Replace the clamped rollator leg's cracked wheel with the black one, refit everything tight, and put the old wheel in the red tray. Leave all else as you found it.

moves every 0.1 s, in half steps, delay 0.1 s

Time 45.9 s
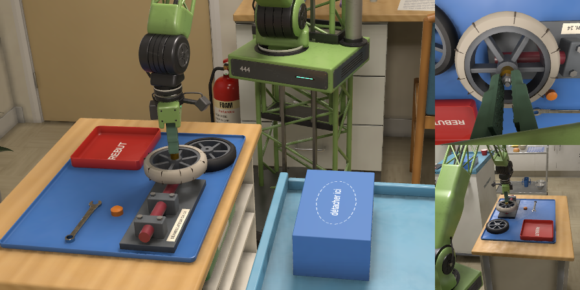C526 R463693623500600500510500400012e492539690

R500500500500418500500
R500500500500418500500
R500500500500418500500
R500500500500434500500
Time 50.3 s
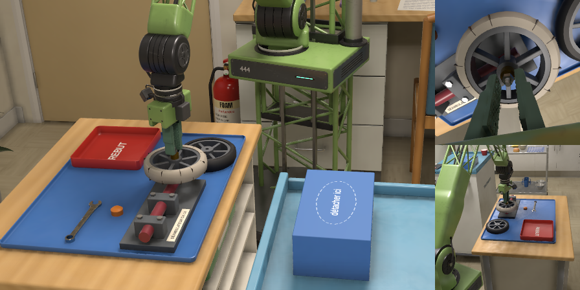C526 R463693623500600500562500578021e492539690

R500498500500582500500
R500500500500570500500
R500500500500538500500
hold
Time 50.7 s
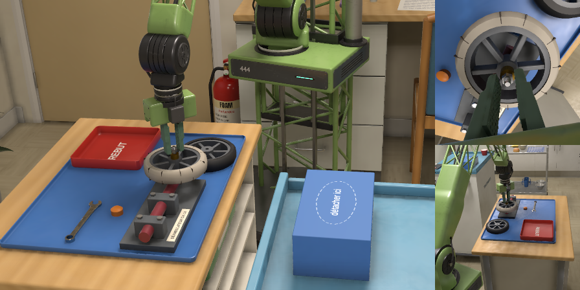C526 R463693623500600500591500542021e492539690

hold
R500500500500500500489
hold
hold
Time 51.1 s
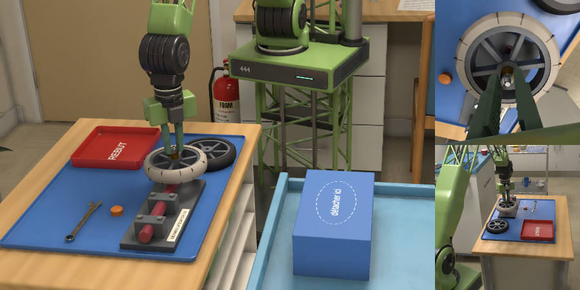C526 R463693623500600500591500541014e492539690

R500500500
R500500500500498500500
R500500500500472500500
R500500500500438500500
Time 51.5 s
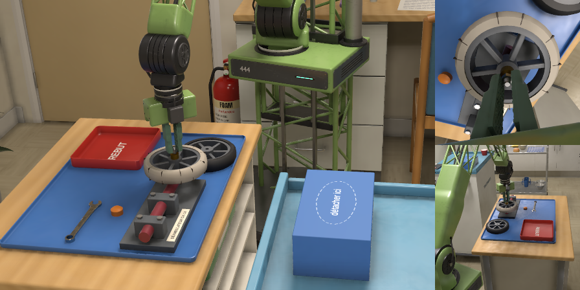C526 R463693623500600500590500544012e492539690

R500500500500422500500
R500500500500418500500
R500500500500418500500
R500500500500418500500
